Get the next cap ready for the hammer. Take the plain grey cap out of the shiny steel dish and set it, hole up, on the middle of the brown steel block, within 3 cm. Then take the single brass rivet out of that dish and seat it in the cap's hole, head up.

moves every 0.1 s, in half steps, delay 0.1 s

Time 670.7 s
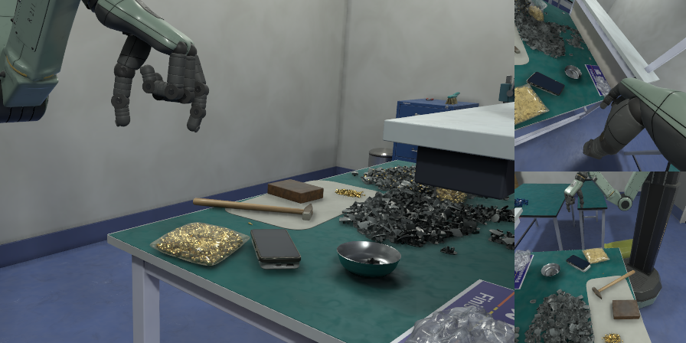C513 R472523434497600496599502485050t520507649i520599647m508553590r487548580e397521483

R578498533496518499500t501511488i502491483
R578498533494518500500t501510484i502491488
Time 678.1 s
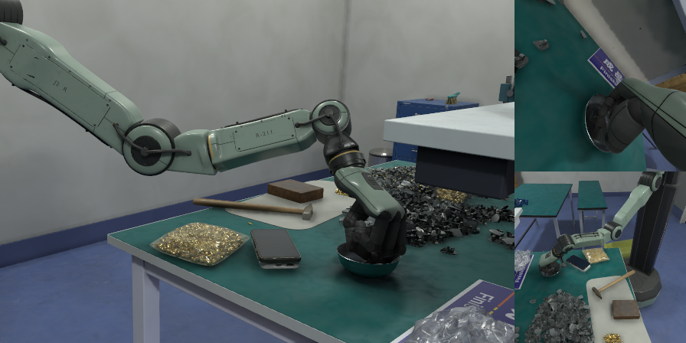C513 R552588466485598486569500428000t522547628i525566630m508553585r486548576e452546502

R500466500m500500496r500500497
R500458500t500503499m500500496r500501497
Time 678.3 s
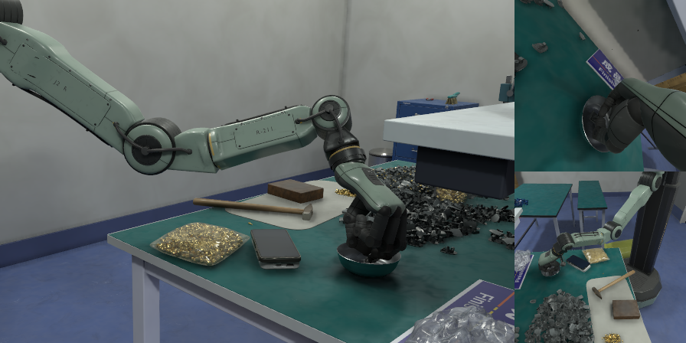C513 R552584466485598486569500428000t523547628i525566630m508553583r486548574e453546502

R500458500
R500466500m500500497r500501497
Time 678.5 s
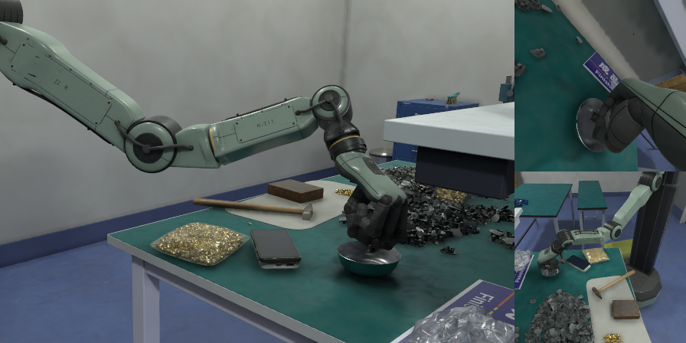C513 R552579466485598486569500428000t523547629i525566630m508553580r486549572e453545502

R500480500
hold
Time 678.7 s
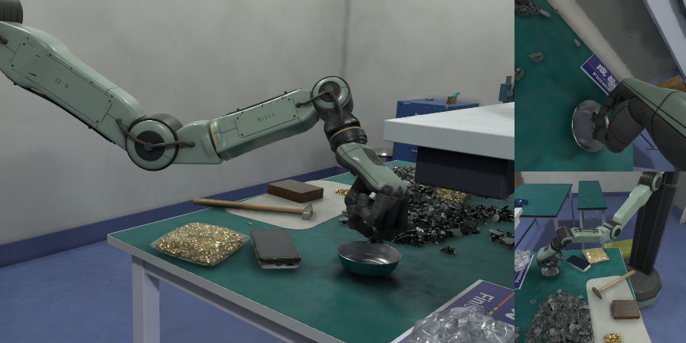C513 R552577466485598486569500428000t522547629i525566630m508553579r486549570e454544502

Rm500501499r500501499
hold
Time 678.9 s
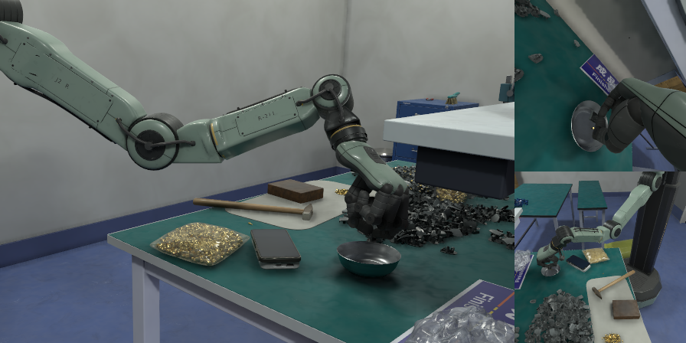C513 R552577466485598486569500428000t522547629i525566630m508553578r486550570e454544502

R500498503
R498486514
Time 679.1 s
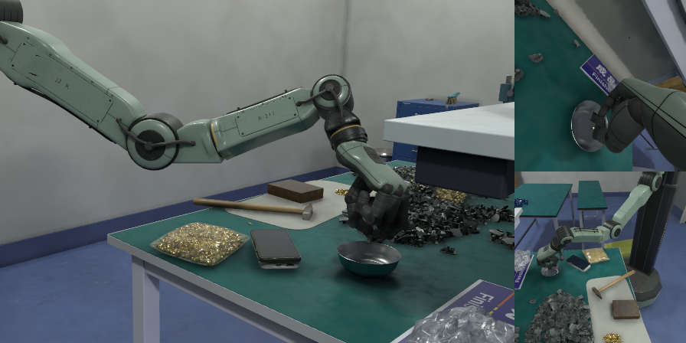C513 R552577467485598486569500428000t522547629i525566630m508554578r486550569e454544502

R493474532
R488466559497502500500
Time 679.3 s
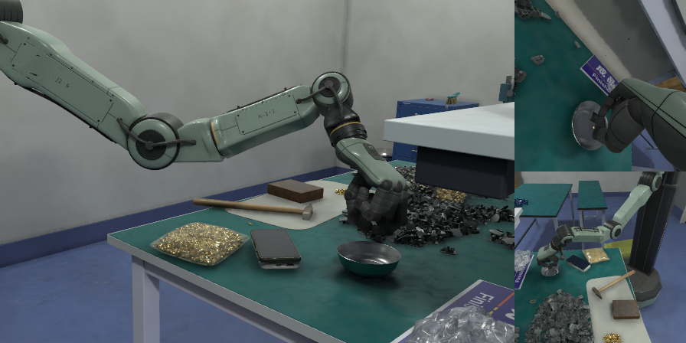C513 R551574470485598486569500428000t522547629i525566630m508554578r486550569e454544503

R483464582
R481472596500502500500
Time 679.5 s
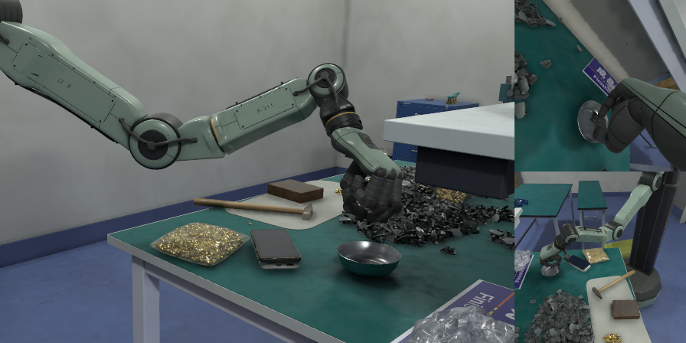C513 R550570479485598485569499427000t522547629i525566630m508554578r486550569e454545508

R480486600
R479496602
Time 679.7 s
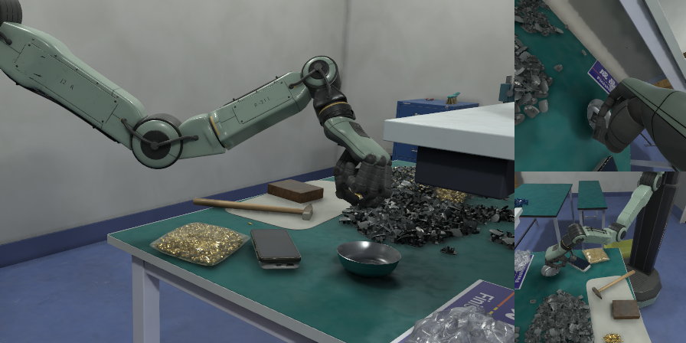C513 R547568490486598485568499427000t522547629i525566630m508554578r486550569e453546514

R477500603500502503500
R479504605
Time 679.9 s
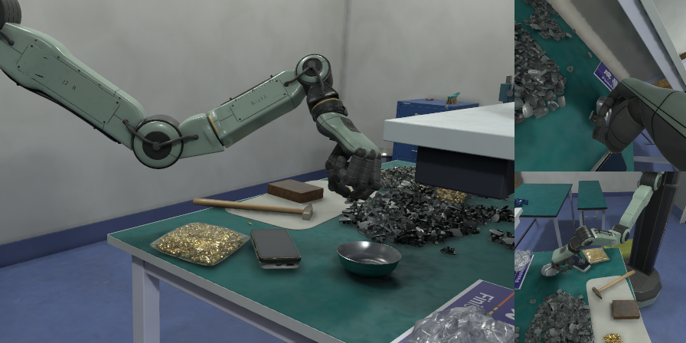C513 R545568501485598485568499427000t522547629i525566630m508554578r486550569e452547520

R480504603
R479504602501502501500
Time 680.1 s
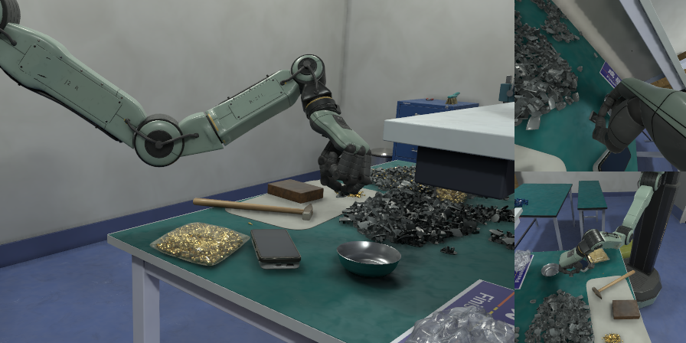C513 R543569513485598485568499426000t522548628i525565629m508554578r486550569e451547526

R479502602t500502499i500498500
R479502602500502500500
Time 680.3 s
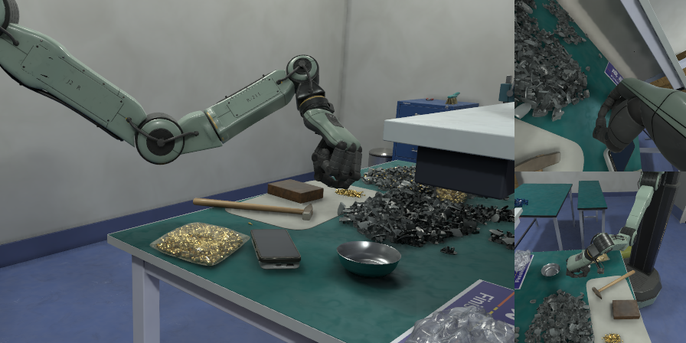C513 R541569524485598486567500426000t522548628i525565630m508554578r486550569e450546532

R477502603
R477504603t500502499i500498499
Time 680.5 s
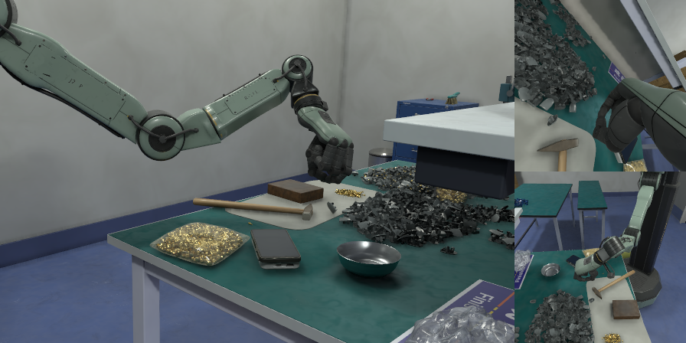C513 R538569536485598485566499425000t522548628i525564630m508554578r486550569e448546538

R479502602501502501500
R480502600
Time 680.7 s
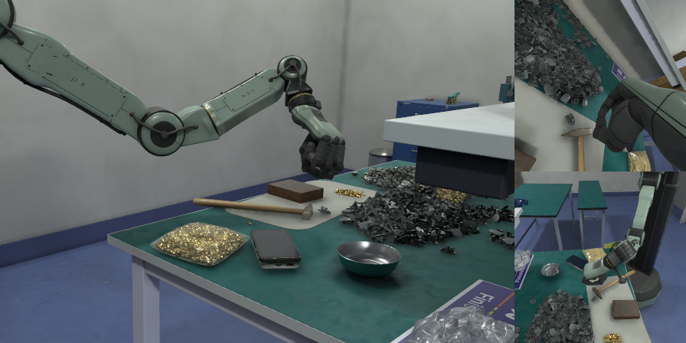C513 R536570547485598485566499425000t522549628i525564630m508554578r486550569e448544544

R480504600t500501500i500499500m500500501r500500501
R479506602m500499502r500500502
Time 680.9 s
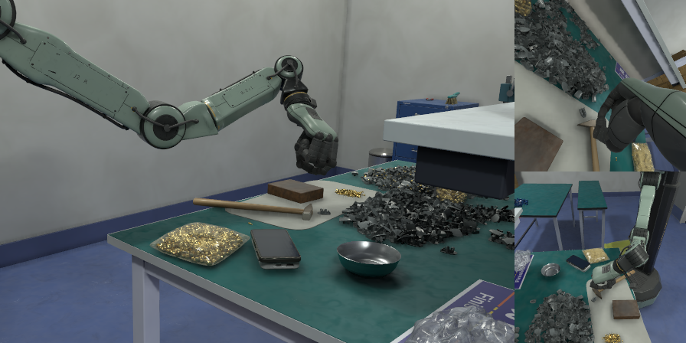C513 R534570559484598486566500425000t522548628i525564630m508554578r486550569e447541550

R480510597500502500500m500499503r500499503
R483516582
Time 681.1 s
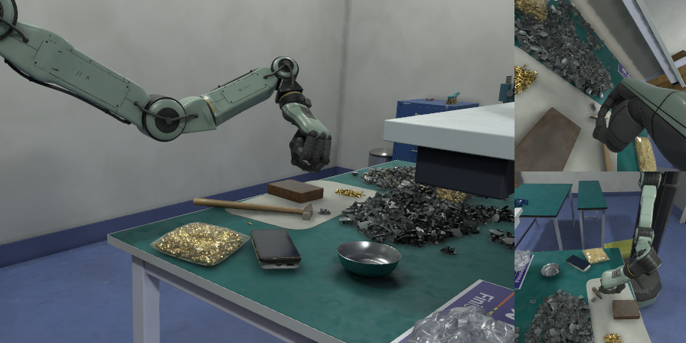C513 R531571570484598485565499424000t522548628i525564630m508553580r486550571e446537556

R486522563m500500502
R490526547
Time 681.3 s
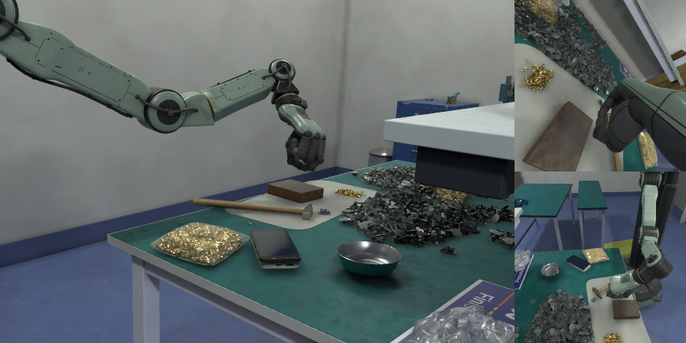C513 R530574577484598485565499424000t522548628i525564630m508553581r486550572e445534560

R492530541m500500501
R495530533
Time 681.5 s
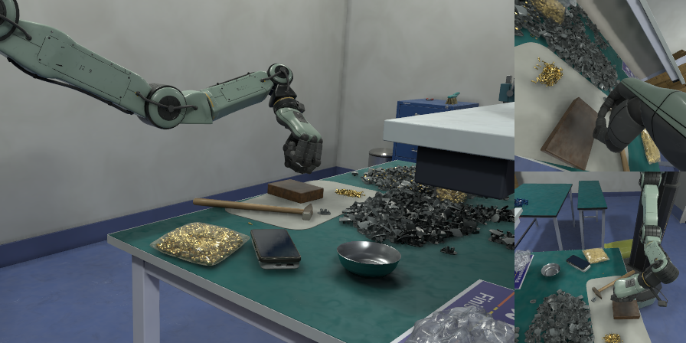C513 R529577582484598485565499424000t522548628i525564630m508553582r486549572e445532562

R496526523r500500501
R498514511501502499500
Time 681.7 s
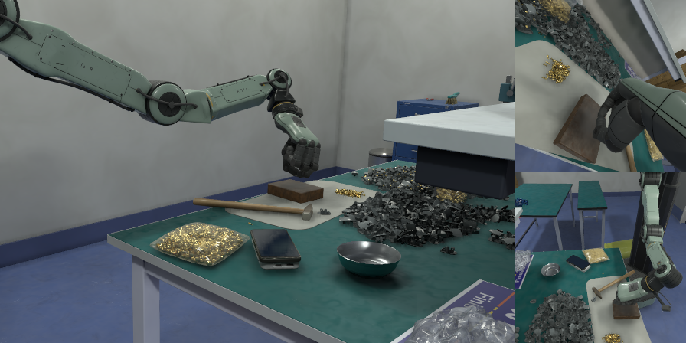C513 R528580585484598485565499424000t522548628i525564630m508552582r486549573e445531564

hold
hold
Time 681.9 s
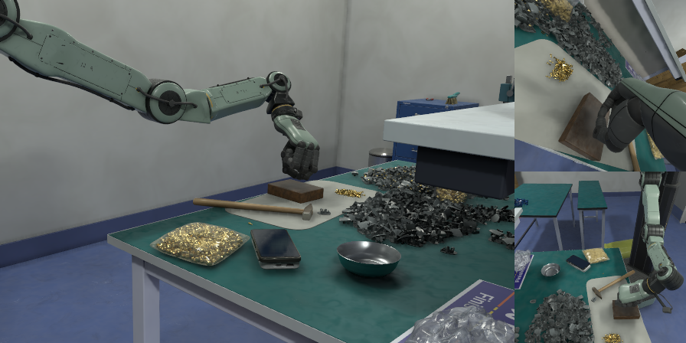C513 R528581585484598486564499423000t522548628i525564630m508552582r486550573e445531564

R505490483
R512482465t500500499i500500499m500500502r500500501
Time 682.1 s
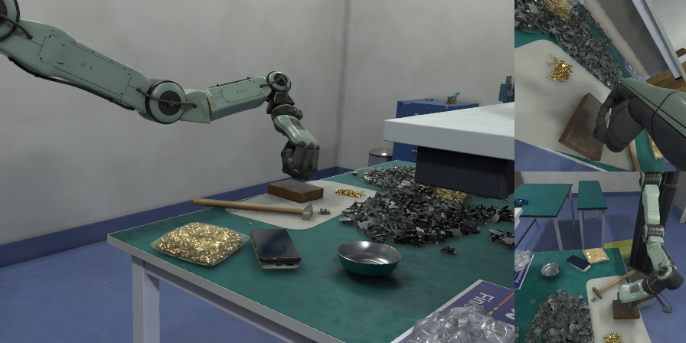C513 R529580584484598486564499423000t522548628i525564630m508552582r486550573e445531563

R516482452501510499500t500498500i500502500m500500505r500499504
R518486447503520497500t500496500i499504500m500500506r500499506
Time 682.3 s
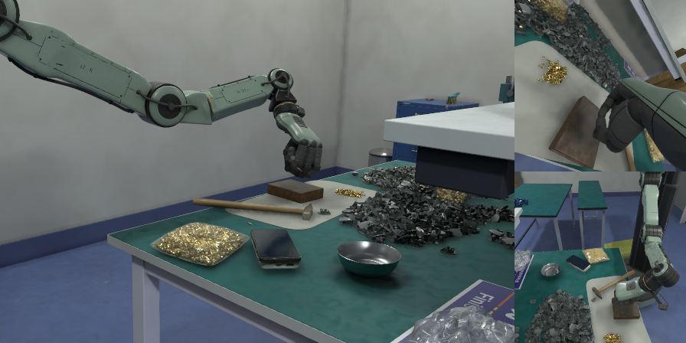C513 R531578579485598487562499422000t522548628i525565630m508552584r486549575e446532561

R518492444503526494500m500500506
R520496442503532494500m500500503
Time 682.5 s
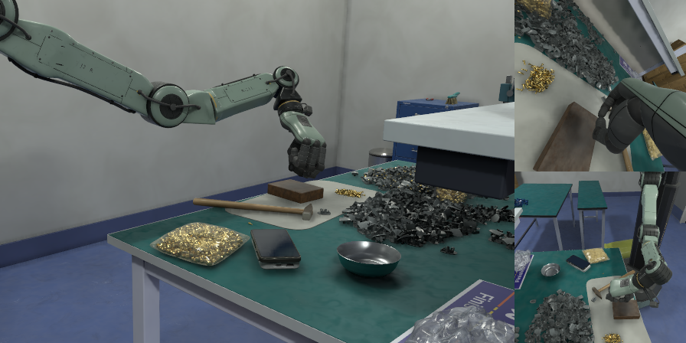C513 R533577573485598490554499416000t522545628i525568630m508552588r486548579e448532558

R519500439503534494500
R518500441503534494500
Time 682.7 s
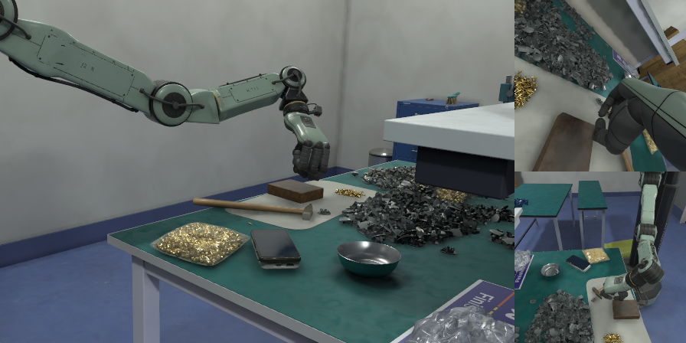C513 R535577566486599493542499409000t522544628i524569630m508552589r486548579e451530555

R517504442504534493500
R518504447504534493500
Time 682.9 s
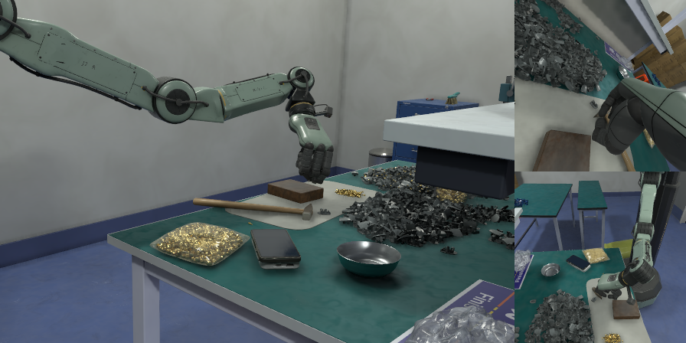C513 R537577560488599496530500405000t522544628i524569630m508552589r486549579e453528552

R514510454503528494500
R512514460503522497500
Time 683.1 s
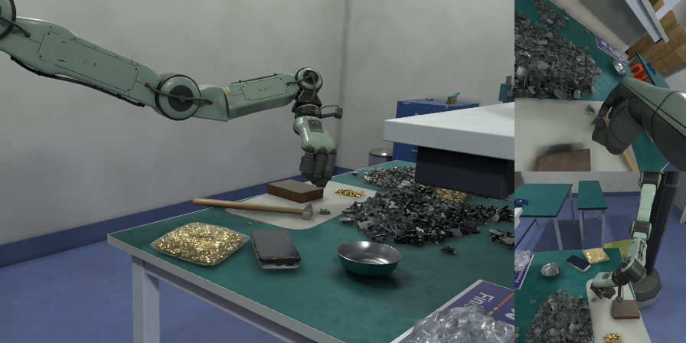C513 R539578554490600498519500402000t522544628i524569630m508552589r486549579e456525549

R511518467501512499500
R511520472
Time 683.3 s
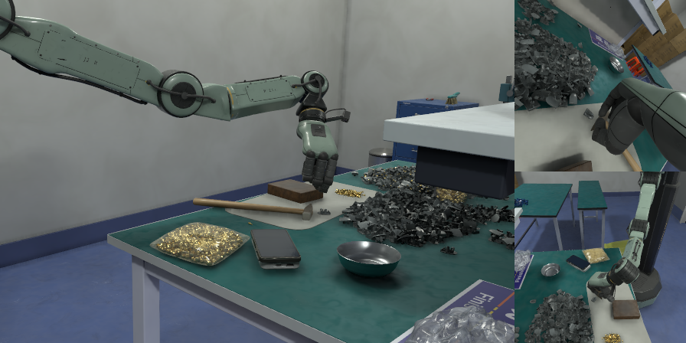C513 R540580551491600500513501401000t522544628i524569630m508552589r486549579e457524547

R507524477
R506522481
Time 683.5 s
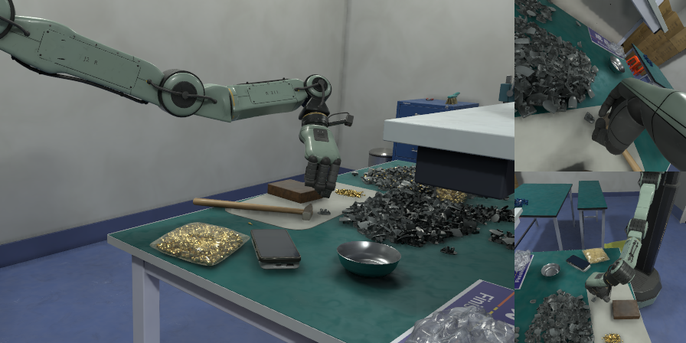C513 R541583548491600500513501401000t522544628i524569630m508552589r486549579e458524546

R504512490
hold
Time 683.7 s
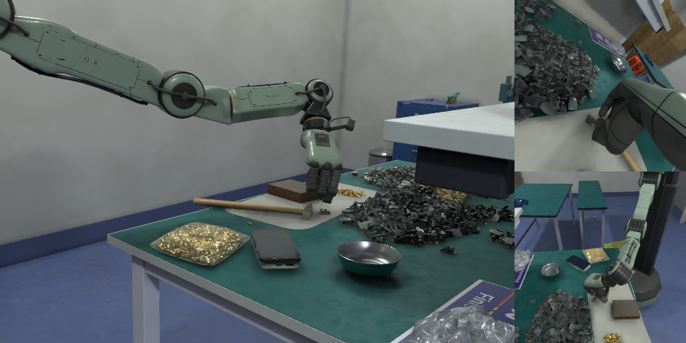C513 R541584546491600500513501401000t522544628i524569630m508552589r486549579e458525545

hold
R499500501
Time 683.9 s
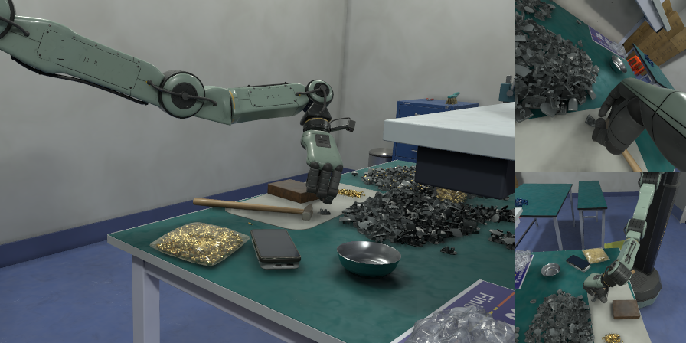C513 R541584547491600499513501401000t522544628i524569630m508552589r486549579e458524545

R500502500
R499510499499502499500
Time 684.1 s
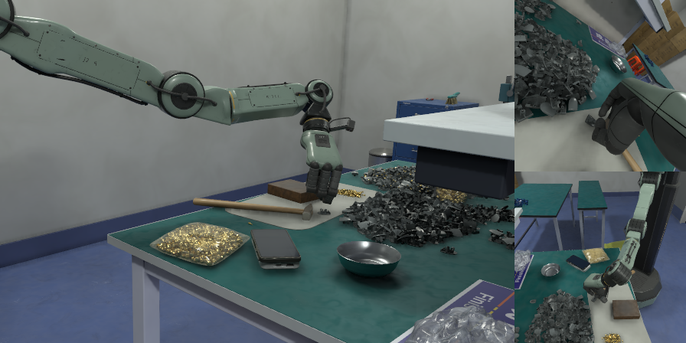C513 R541585547491600499514501401000t522544628i524569630m508552589r486549579e458525545

R497516497499504499500
R496518499
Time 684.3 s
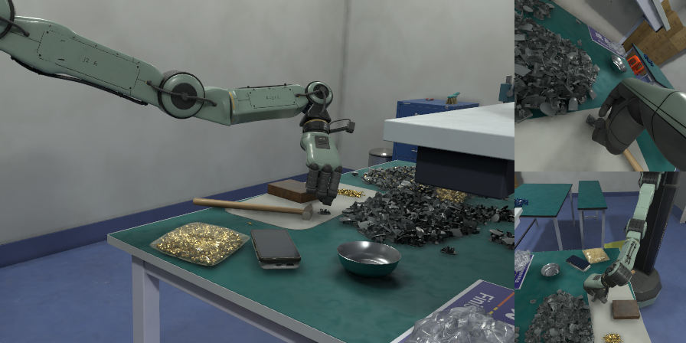C513 R541586546491600499512500401000t522544628i524569630m508552589r486549579e458525545

R499514499
R499512499
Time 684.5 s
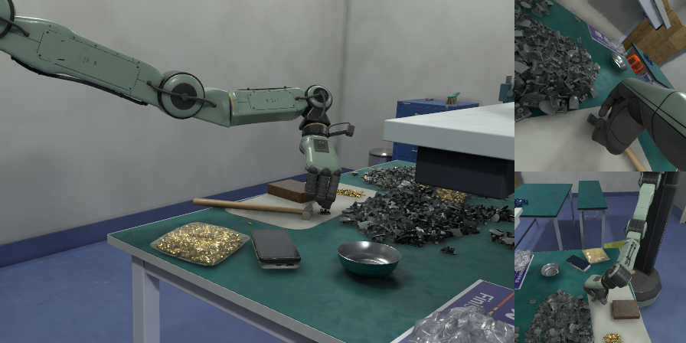C513 R541588546491600499512500401000t522544628i524569630m508552589r486549579e458525545

R500510500
hold
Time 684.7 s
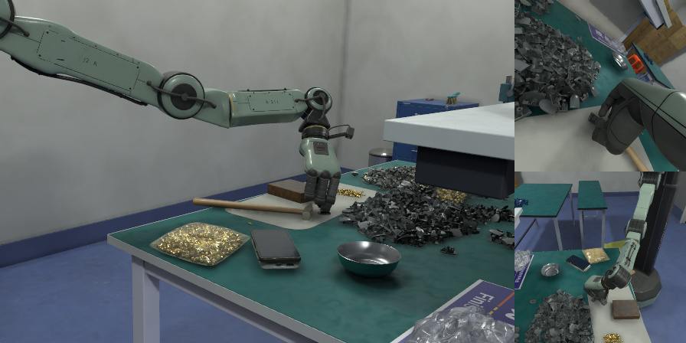C513 R541589546491600499512500401000t522544628i524569630m508552589r486549579e458525545

R500502500
hold
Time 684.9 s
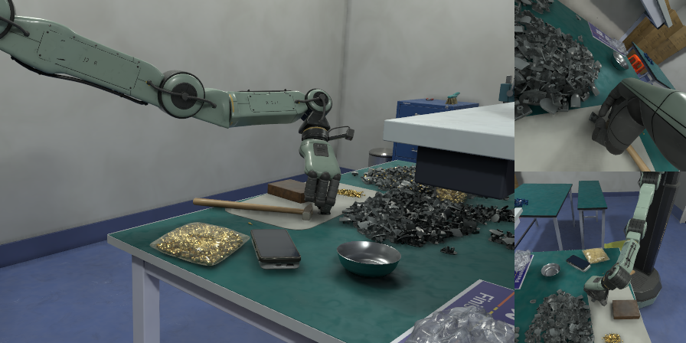C513 R541590546491600499512500401000t522544628i524569630m508552589r486549579e458525545

Rt500503500i500497500
Rt500505500i500496500
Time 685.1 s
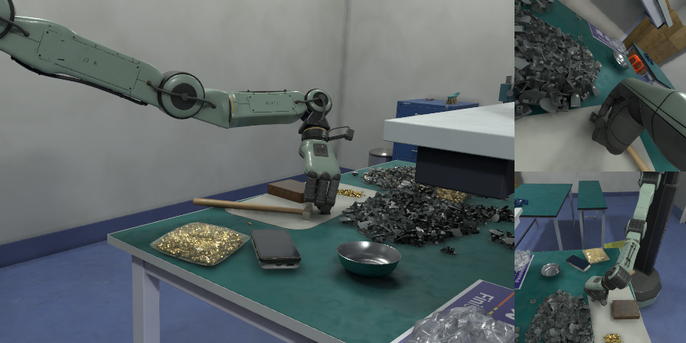C513 R541590546491600499512500401000t522545628i524568630m508552589r486549579e458525545

Ri500495500
Rt500499500i500498500
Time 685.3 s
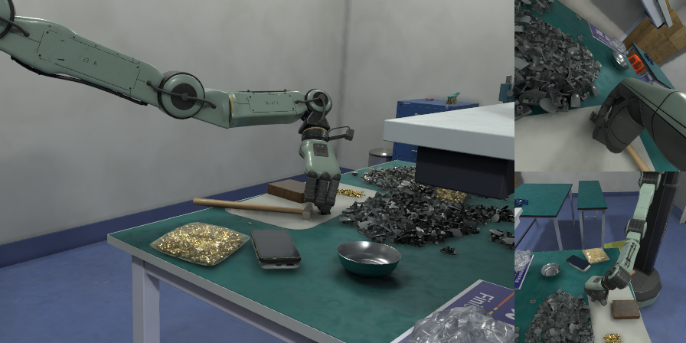C513 R541590546491600499512500401000t522547629i525566631m508552589r486549579e458525545

R500500500t501501499i501498499m500500499r500500499
Rt501503498i501497498m500500496r500500496
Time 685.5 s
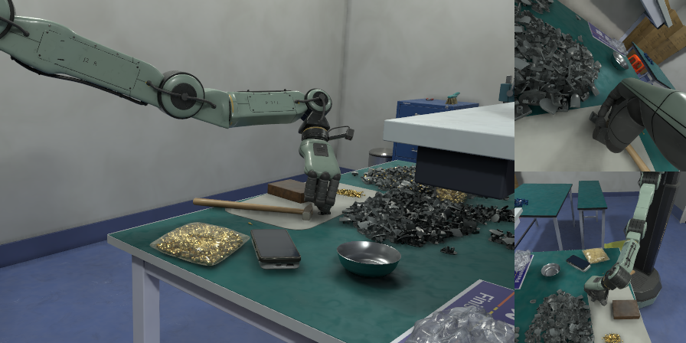C513 R541590546491600499512500401000t522546629i525566631m508552589r486549579e458525545

R500496500
R500486500t500504498i500497498m500500496r500500496
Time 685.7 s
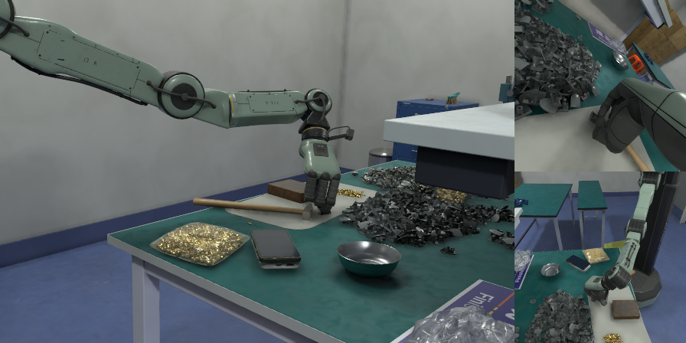C513 R541589546491600499512500401000t522547628i525566631m508552586r486549576e458525545

R500476500m500500496r500500497
R500464500m500500496r500500497
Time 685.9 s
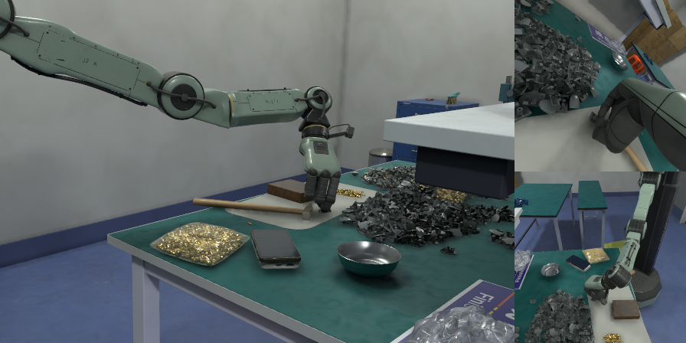C513 R541587546491600499512500401000t522547628i525566631m508552584r486549574e458526545

R500460500m500500496r500501497
R500464500
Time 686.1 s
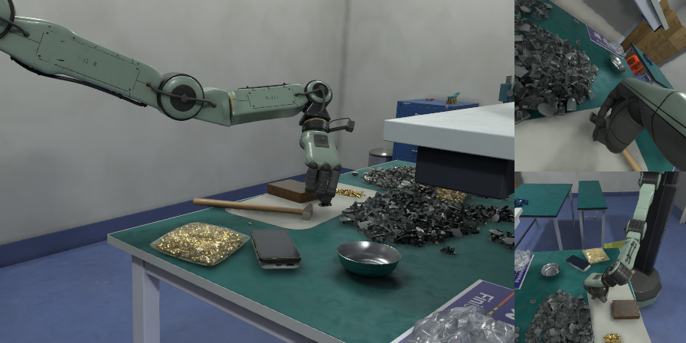C513 R541582546492600499512500401000t522547628i525566631m508552581r486549572e458526545

R500476500m500501497r500501498
hold
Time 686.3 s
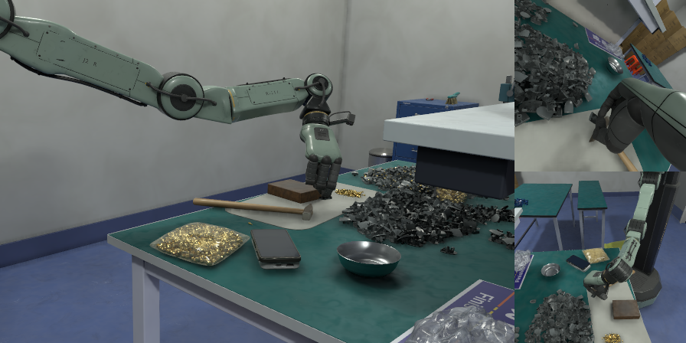C513 R541579546492600499512500401000t522547628i525566631m508553579r486550571e458525545

Rr500501498
hold
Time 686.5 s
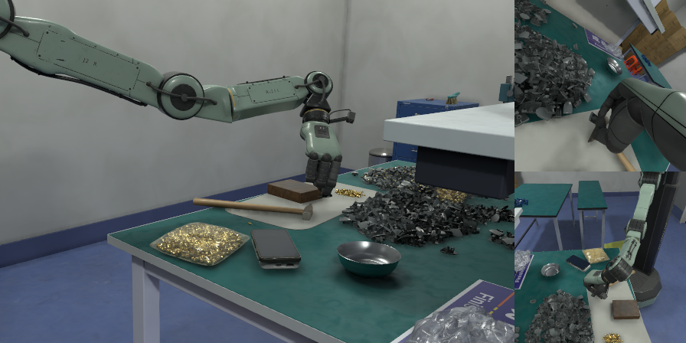C513 R541579546491600499512500401000t522547628i525566631m508553578r486550570e458525545

hold
R495494514
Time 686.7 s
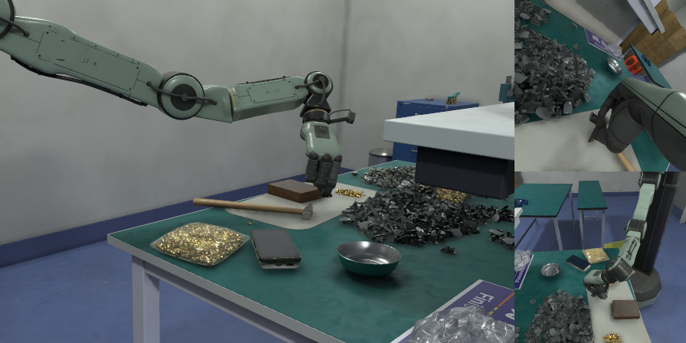C513 R541579546491600499512500401000t522547628i525566631m508553578r486551569e458525545

R489490530
R485490543500496500500
